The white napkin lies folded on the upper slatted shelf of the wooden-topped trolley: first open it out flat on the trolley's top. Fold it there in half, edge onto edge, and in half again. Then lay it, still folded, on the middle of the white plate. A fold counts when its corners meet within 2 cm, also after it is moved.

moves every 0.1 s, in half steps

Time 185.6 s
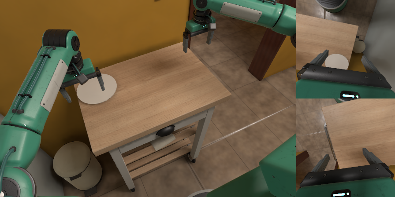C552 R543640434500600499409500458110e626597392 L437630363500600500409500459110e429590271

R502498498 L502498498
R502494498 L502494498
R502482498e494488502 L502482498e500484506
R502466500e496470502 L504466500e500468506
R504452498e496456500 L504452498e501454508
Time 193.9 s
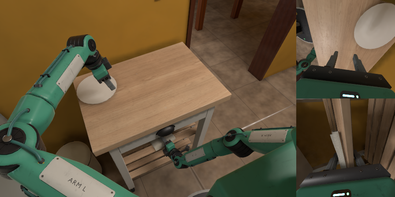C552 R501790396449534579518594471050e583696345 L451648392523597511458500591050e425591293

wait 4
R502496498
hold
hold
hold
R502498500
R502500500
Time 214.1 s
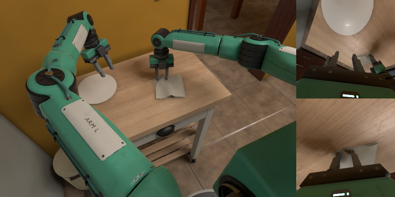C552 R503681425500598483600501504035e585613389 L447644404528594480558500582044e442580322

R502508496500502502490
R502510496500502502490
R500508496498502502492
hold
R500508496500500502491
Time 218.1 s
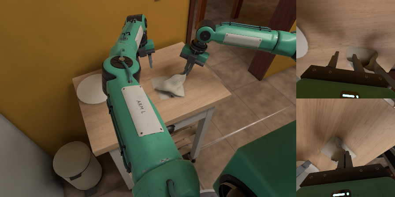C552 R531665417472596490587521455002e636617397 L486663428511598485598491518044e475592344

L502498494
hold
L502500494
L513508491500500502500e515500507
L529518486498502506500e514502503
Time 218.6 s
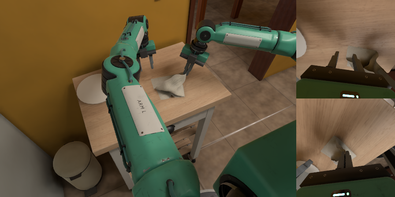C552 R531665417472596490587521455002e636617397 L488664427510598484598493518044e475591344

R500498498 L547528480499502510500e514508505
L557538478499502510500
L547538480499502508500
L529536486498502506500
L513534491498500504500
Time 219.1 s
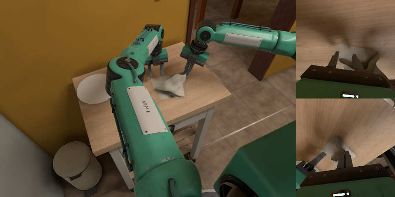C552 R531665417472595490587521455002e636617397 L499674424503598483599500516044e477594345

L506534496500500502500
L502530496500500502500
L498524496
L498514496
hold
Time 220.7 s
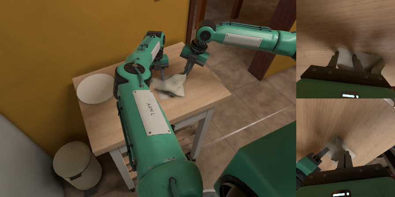C552 R531665417472595490587521455002e636617397 L499681424502598483599501517044e482599345

hold
L500510496
hold
hold
L500510494500500502492
hold
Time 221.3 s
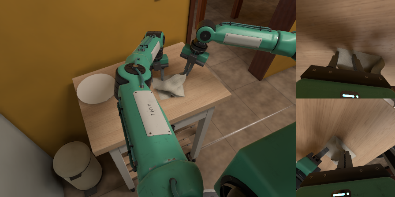C552 R531665417472595490587521455002e636617397 L499681424503599483599500516036e482599345

L496508494500502502491
hold
L496508494498502502490
hold
L497510492498500502491
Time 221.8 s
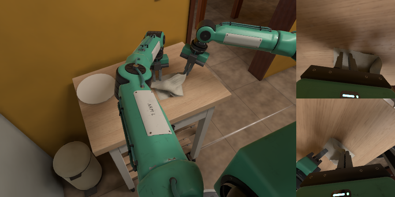C552 R531665417472595490587521455002e636617397 L499681424502598483599500515018e482600345

L495510492500500502500
L495508492500502502495
hold
L497508492498500502500
L497506492498498502500
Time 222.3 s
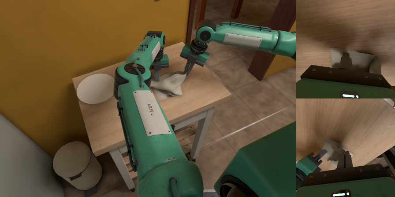C552 R531665417472595490587521455002e636617397 L499681424502599483599500514000e482599345

hold
L497508492500498502500
hold
hold
L496508494498498500500
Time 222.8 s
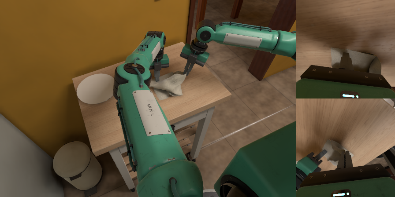C552 R531665417472595490587521455002e636617397 L499681424501599484599501516000e481599345

hold
L497508492
hold
hold
hold
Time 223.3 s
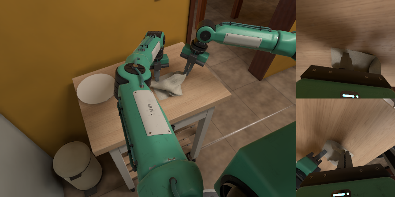C552 R531665417472595490587521455002e636617397 L499681424502599483599501516000e482599345

L495498492498496500506
L493490492498494498524
L489490491500494498500
L485490489500496498522
L481494489
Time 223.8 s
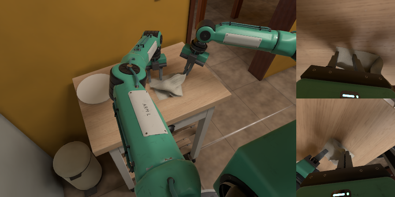C552 R531665417472595490587521455002e636617397 L496679423504598482598500520045e479599344

L483498491
R500498498 L487504493
L494508494
L498508494
L500508494
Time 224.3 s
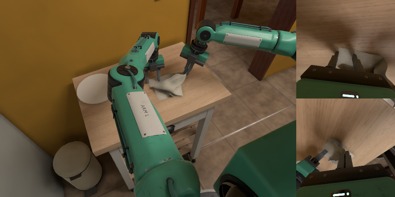C552 R531665417472595490587521455002e636617397 L494681423504598482598500520045e477599344

hold
hold
hold
L500506494
L500508494
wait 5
L500510494500500500500
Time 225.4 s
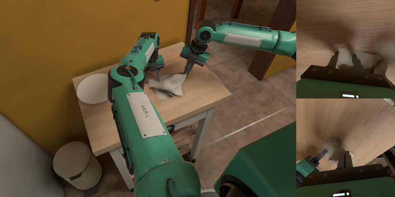C552 R531665417472595490587521455002e636617397 L494681423505598483598499520045e477600344

hold
L500508494500500500500
hold
hold
hold
L500508494500500500500
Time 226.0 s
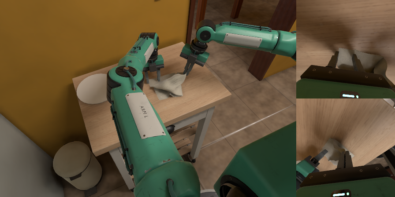C552 R531665417472595490587521455002e636617397 L494681423506598483598498520045e477600343

L500508494500500498490
hold
L500508494498500500490
hold
L500510494500502500490
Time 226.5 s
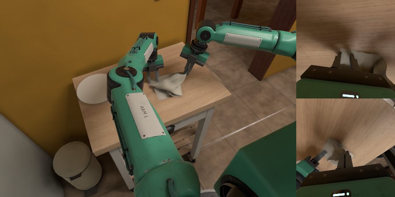C552 R531665417472595490587521455002e636617397 L495681423507598483598497520019e477600343

hold
L497508492500502500491
hold
L498508494498502500495
L498508494498500502495
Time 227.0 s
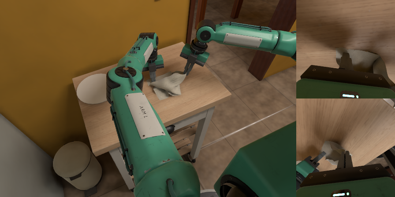C552 R531665417472595490587521455002e636617397 L495681423507598483598496518000e476600343

hold
hold
L498506494
L497506492500498500500
hold
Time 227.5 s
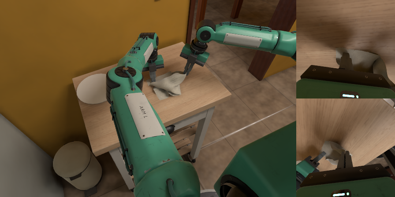C552 R531665417472595490587521455002e636617397 L495681423507598484598496520000e476600343

hold
L498508494498498502500
hold
hold
hold
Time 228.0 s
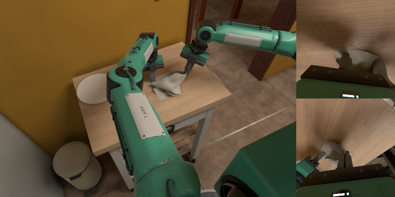C552 R531665417472595490587521455002e636617397 L495681423507598484598497520000e476600343

L498506494
L498498494
L500488494498500504506
L500486494
L504486496500500502540
L502492496500500500540
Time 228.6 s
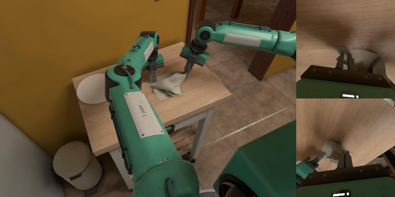C552 R531665417472596490587521455002e636617397 L495679423505598483598499520023e476599343

L502494496500500500522
hold
hold
hold
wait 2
L502502496
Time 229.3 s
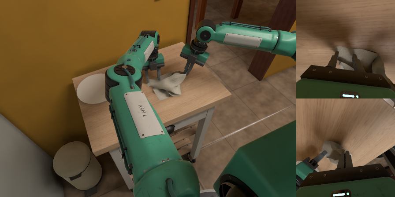C552 R531665417472595490587521455002e636617397 L495679423505598483598499520045e476599343

L502506496502500498500
L502508496
L500506496
L502504496502500500500
hold
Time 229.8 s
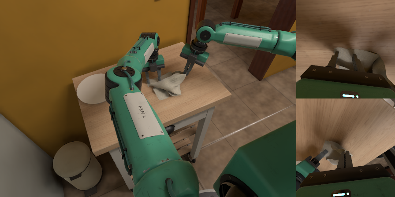C552 R531665417472596490587521455002e636617397 L495681423506598484598497520045e475600343

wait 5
L500500496
hold
hold
hold
L500502496
L500504494
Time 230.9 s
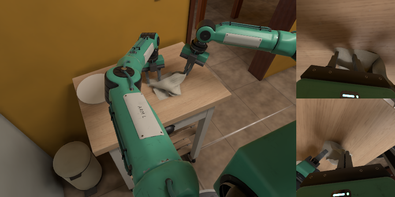C552 R531665417472595490587521455002e636617397 L495681423506599484598497521045e475600343

L500506494
L500506496
hold
hold
hold
L500508494500500498500
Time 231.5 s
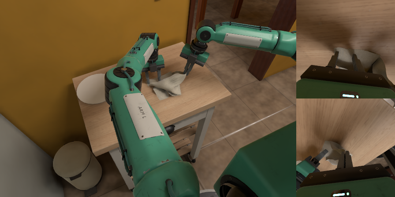C552 R531665417472596490587521455002e636617397 L495681423507599484598497521045e475600343

L500508494500500496500
hold
hold
hold
hold
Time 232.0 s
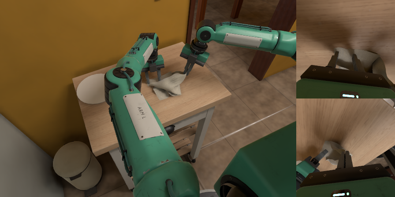C552 R531665417472595490587521455002e636617397 L495681423508598484598496521045e475600343

L500508496500500498490
hold
L500508494500500498490
L500508494500500496500
L500508494500500496490
